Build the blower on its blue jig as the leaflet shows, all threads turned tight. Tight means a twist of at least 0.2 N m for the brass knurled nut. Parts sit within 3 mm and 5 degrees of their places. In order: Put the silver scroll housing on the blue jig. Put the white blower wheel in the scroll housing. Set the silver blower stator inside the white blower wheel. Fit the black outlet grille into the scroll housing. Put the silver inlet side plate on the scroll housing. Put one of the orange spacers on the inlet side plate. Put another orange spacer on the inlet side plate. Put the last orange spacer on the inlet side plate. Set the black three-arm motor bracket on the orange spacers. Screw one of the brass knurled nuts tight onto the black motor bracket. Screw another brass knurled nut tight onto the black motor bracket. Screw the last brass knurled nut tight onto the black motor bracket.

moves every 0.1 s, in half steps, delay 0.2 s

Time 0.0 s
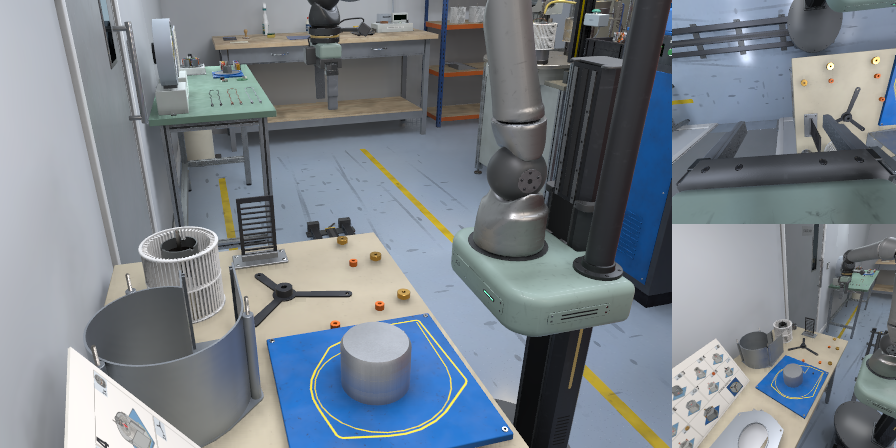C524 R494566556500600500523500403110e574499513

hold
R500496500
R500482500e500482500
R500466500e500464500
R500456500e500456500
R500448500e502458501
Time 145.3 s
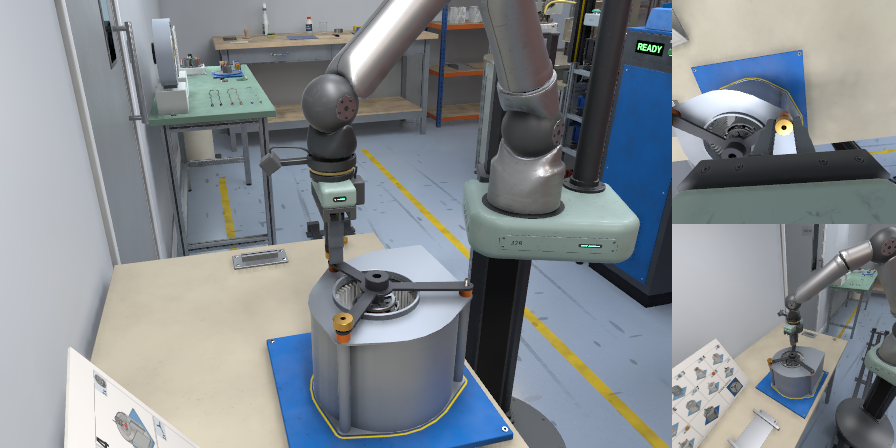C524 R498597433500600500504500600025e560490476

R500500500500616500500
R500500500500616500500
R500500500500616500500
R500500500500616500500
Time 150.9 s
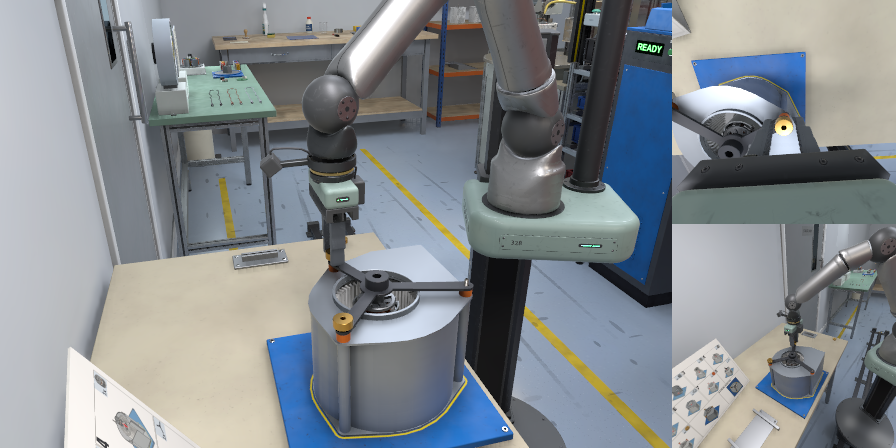C524 R497598433500600500460500592033e557489480

hold
hold
hold
hold
R500500500500550500500e513500485
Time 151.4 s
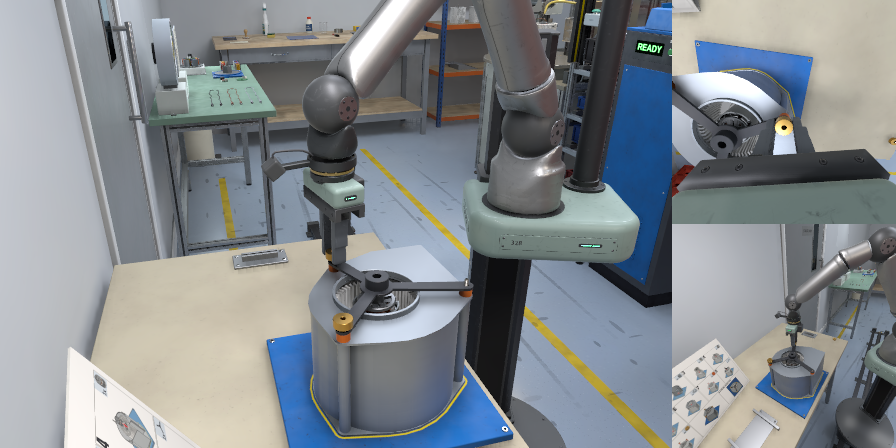C524 R498598433500600500456500590024e557489480

R500500500500600500500
R500500500500614500500
R500500500500614500500
R500500500500616500500
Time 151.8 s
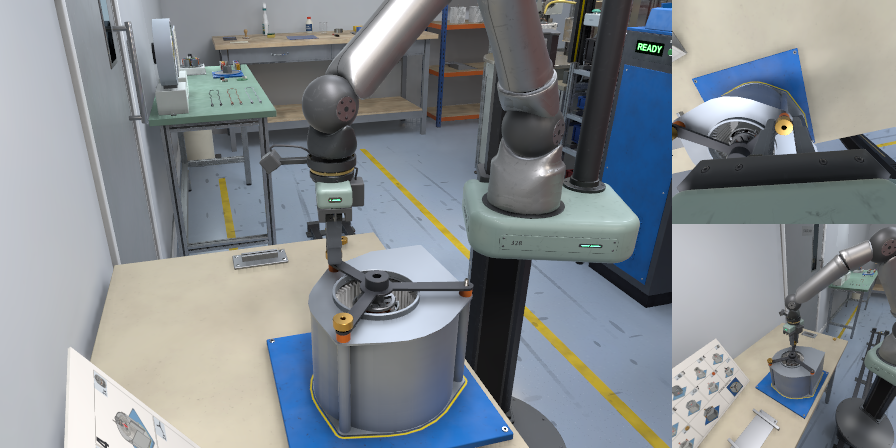C524 R498598433500600500515500599024e560490477

R500500500500616500500
R500500500500616500500
R500500500500616500500e520506473
R500500500500616500500
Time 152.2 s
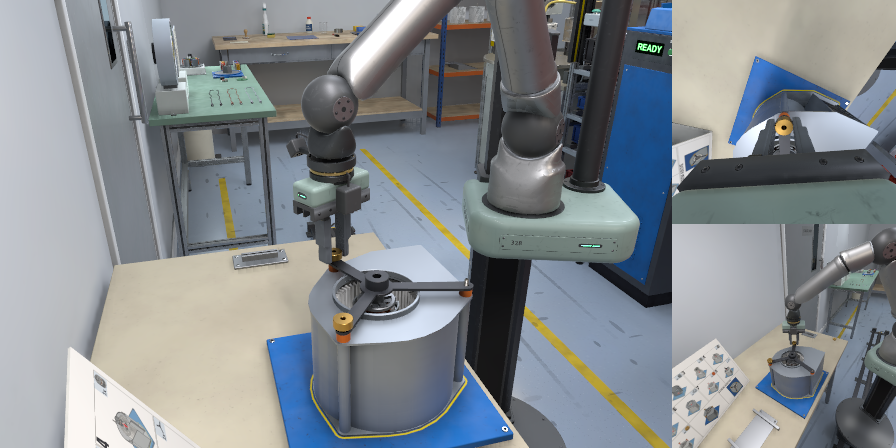C524 R498598433500600500587500550024e563490472

R500500500502616501500
R500500500500616500500
R500500500500616500500
R500500500500616500500e522512467
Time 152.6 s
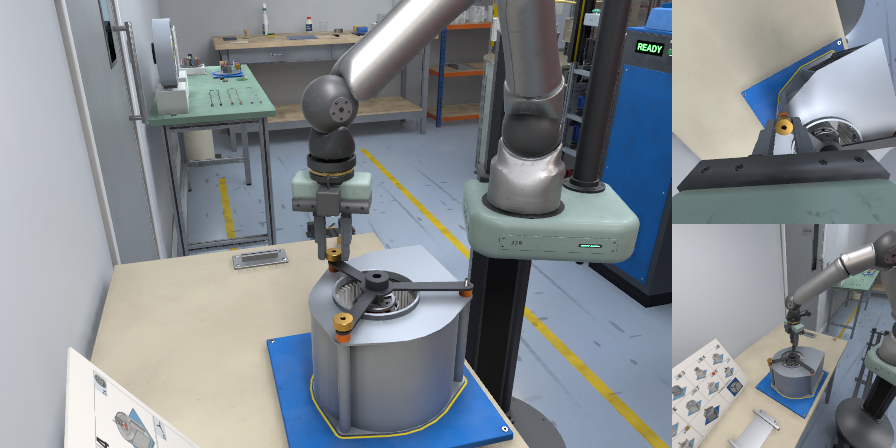C524 R498598433500600500593500463024e567492466

R500500500500616500500
R500500500500616500500
R499500502500616500500
R499500502500616500500
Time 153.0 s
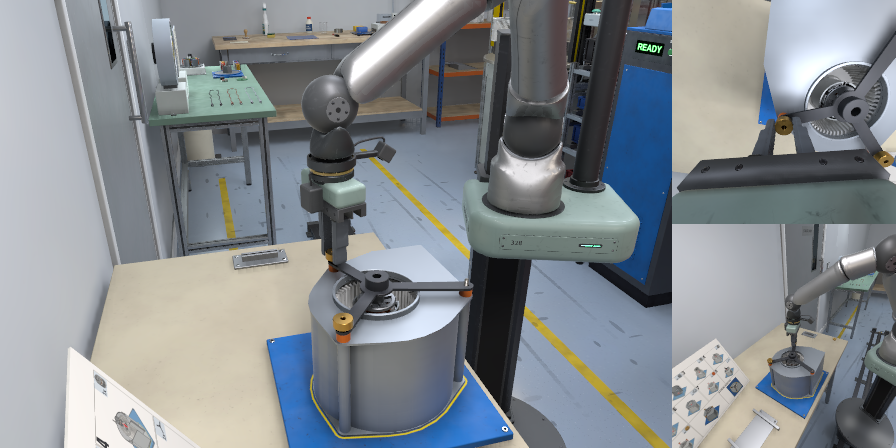C524 R498598433500600500529500404024e572495459

R499500502502616501500e524524461
R500500500502616501500
R500500500500614500500
R500500500500614500500
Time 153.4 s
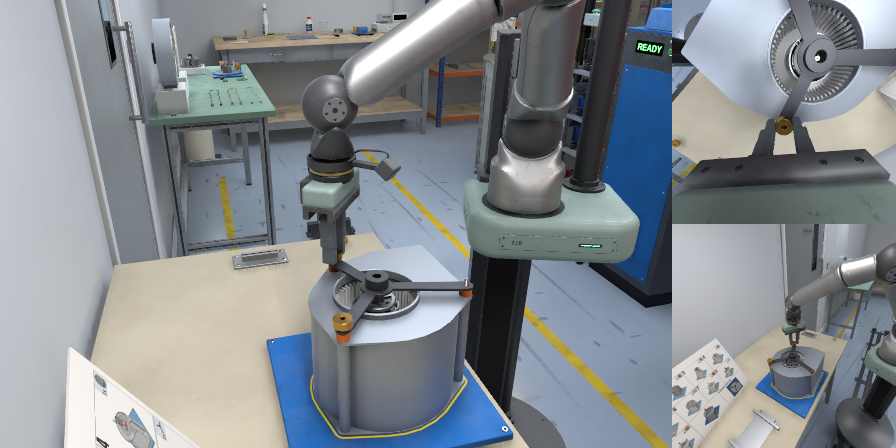C524 R498598433500600500443500418024e577499451

R500500500500616500500e522534459
R500500500500616500500
R500500500502616501500
R500500500502616501500
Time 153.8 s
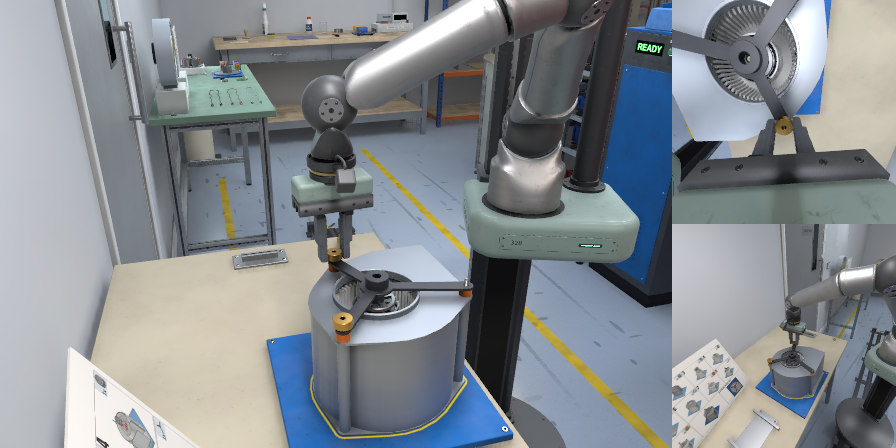C524 R498598433500600500400500492024e581506443

R500500500499608502500
R500500500499566502500
R500500500500522500510
R500500500500502500509
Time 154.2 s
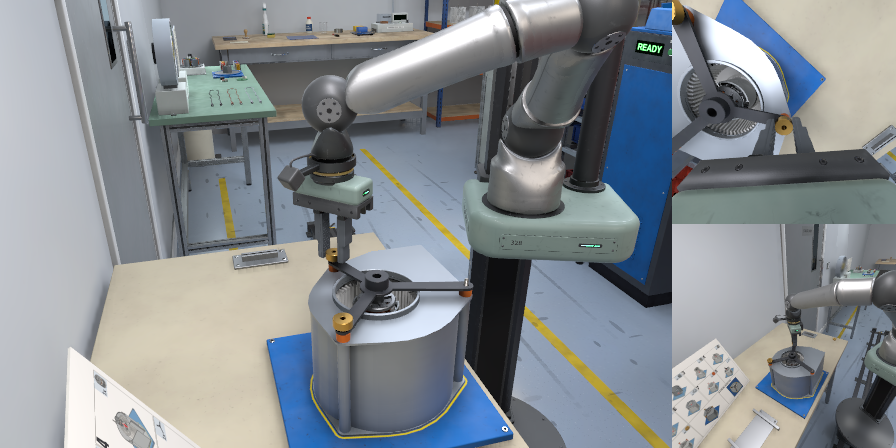C524 R498598433500600500421500561024e584513437

R499500502500492500500e501504498
R499500502502450501500
R500502500502406501500
R500500500500386500500
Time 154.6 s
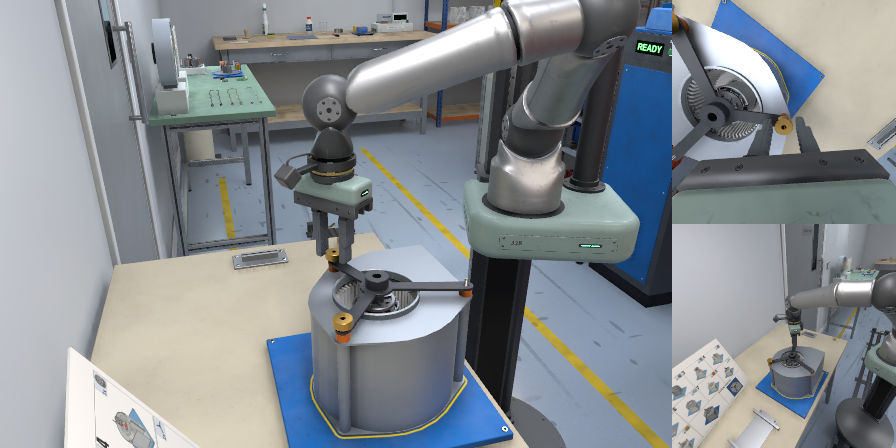C524 R497598433500600500412500548033e584512438

R500500500501384498500
R500500500500384500500e482468534
R500500500500386500500
R502500501500384500500
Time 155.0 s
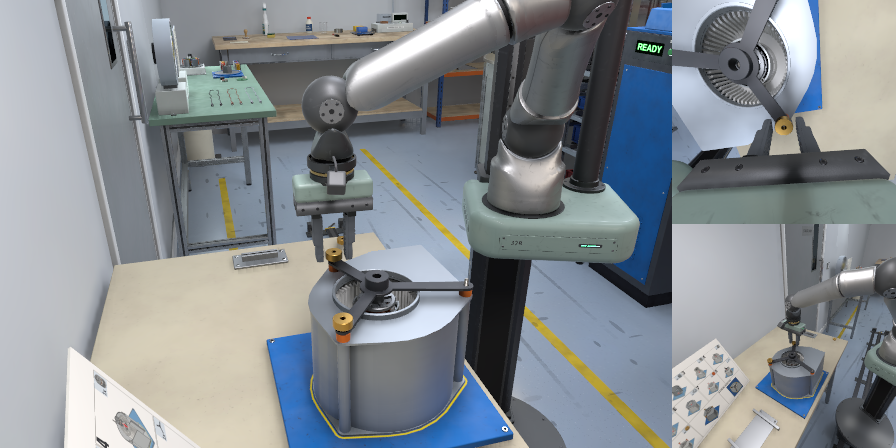C524 R497598433500600500407500463033e580504446

R500498500500384500500
R500498500500384500500
R500500500501384498500e479482529
R499500502501386498500
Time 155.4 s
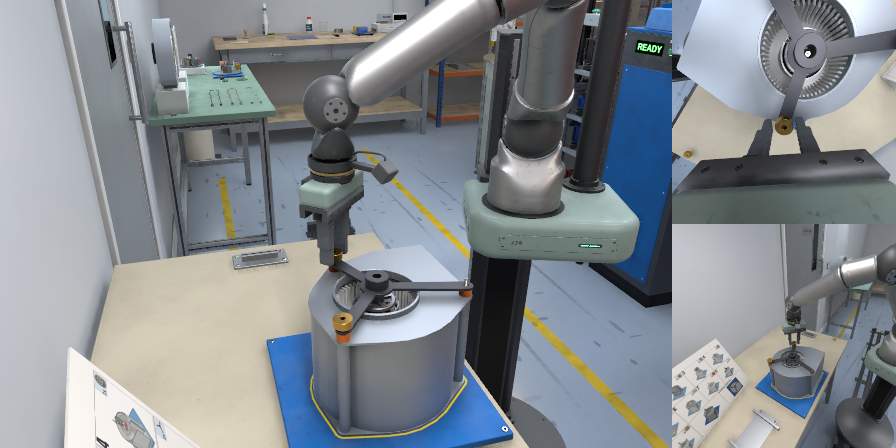C524 R498598433499600500472500404033e575497455

R500500500500386500500
R500500500500384500500
R500500500500384500500
R498500499500384500500
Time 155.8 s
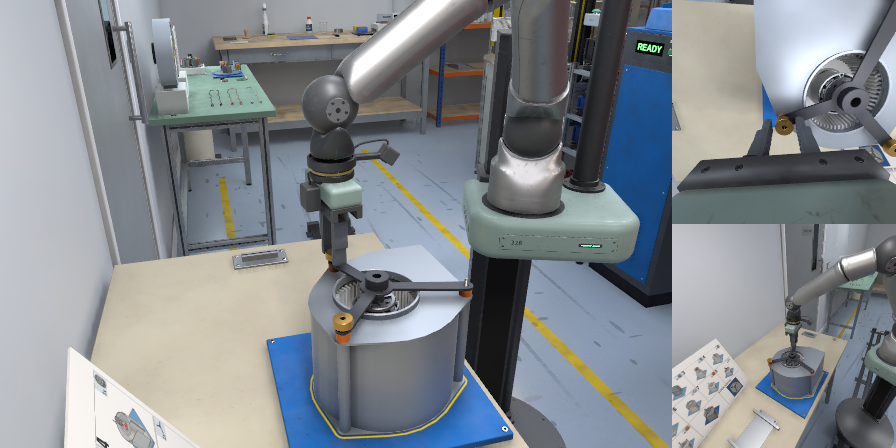C524 R498598433500600500557500418033e570494462

R500500500500386500500
R500500500500386500500e485492523
R500500500500384500500
R500500500500384500500
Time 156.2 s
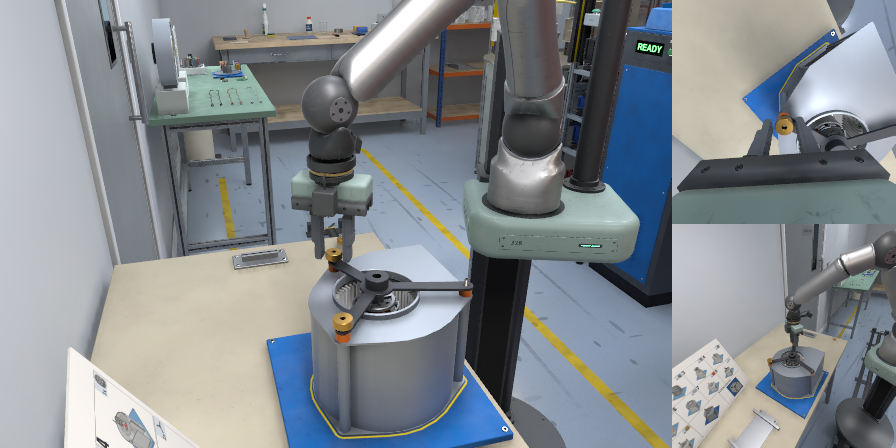C524 R497598433500600500600500493033e566491468

R500500500500384500500
R500500500500384500500
R500500500500384500500
R500500500500384500500
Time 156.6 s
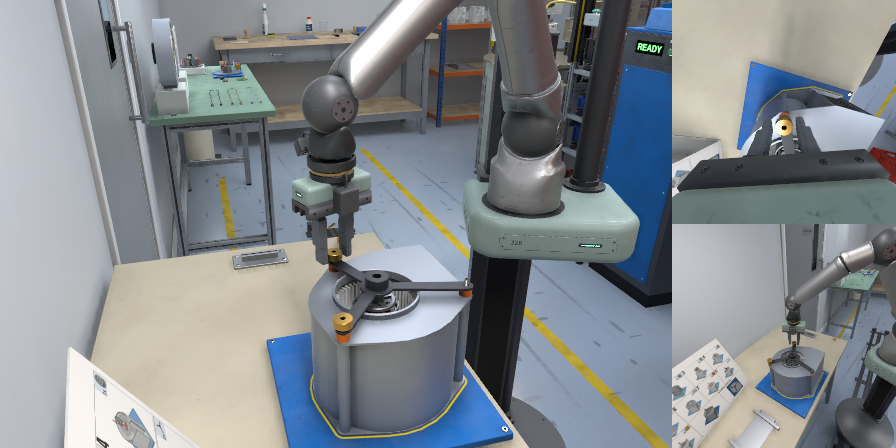C524 R497598433500600500559500581033e562490474

R500500500500384500500e489498518
R500500500500384500500
R500500500500392500500
R500500500500434500500
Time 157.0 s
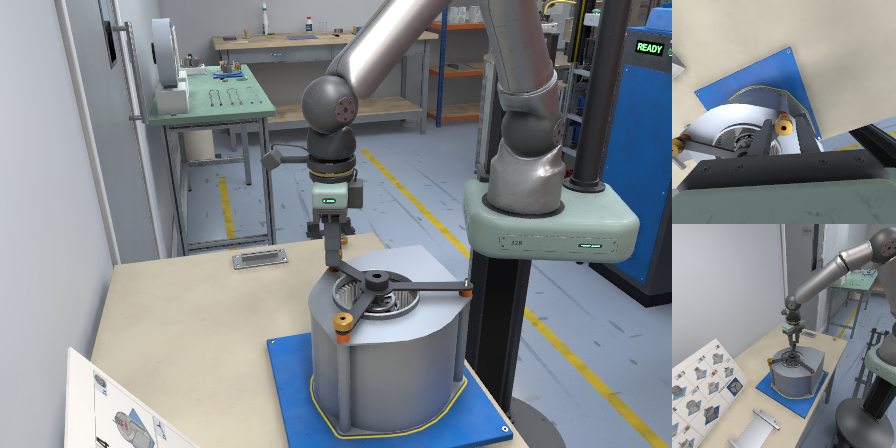C524 R498598433500600500484500599033e558490478

R500500500500480500467
R500500500500498500500
hold
hold
